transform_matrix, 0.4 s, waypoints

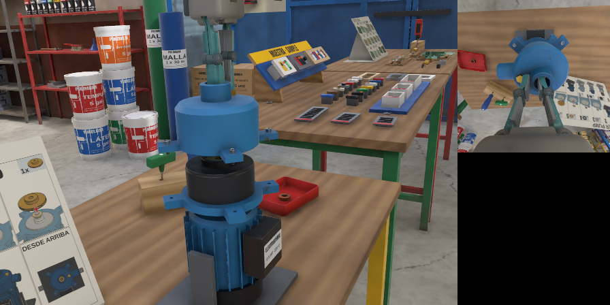R 820 153 356, 0 2 -100, 0 100 2, 14. Base. Camera 490 680 451, 50 -81 -31, -86 -51 -5
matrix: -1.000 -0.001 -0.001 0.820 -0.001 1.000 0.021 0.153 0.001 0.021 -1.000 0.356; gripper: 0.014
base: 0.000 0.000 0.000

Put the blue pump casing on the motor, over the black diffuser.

matrix: -1.000 -0.001 0.002 0.820 -0.001 1.000 0.019 0.153 -0.002 0.019 -1.000 0.336; gripper: 0.000
